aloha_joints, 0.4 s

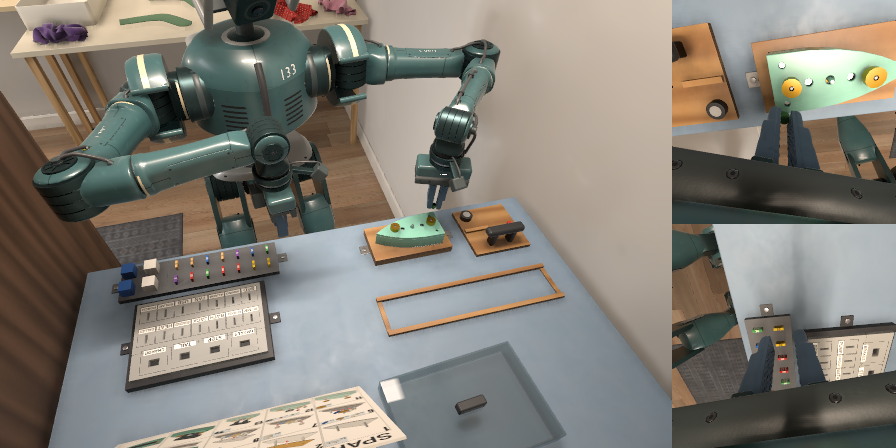R joints 97 24 -85 113 -81 95 -1, 360 -42 152, -1 -1 -100, 100 0 -1, 23. L joints 91 74 -88 122 91 -92 19, 372 316 102, 1 1 -100, -48 -88 -1, 9. Torso joints 372. Base. Camera 893 -123 743, -63 24 -74, 35 94 0
[1.584, 1.295, -1.540, 2.122, 1.588, -1.607, 0.328, 0.08, 1.694, 0.427, -1.491, 1.977, -1.409, 1.652, -0.010, 0.21, 0.372, 0.000, 0.000, 0.000]

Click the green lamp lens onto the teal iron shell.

[1.548, 1.287, -1.557, 2.122, 1.561, -1.570, 0.369, 0.00, 1.694, 0.427, -1.491, 1.977, -1.409, 1.651, -0.010, 0.21, 0.372, 0.000, 0.000, 0.000]
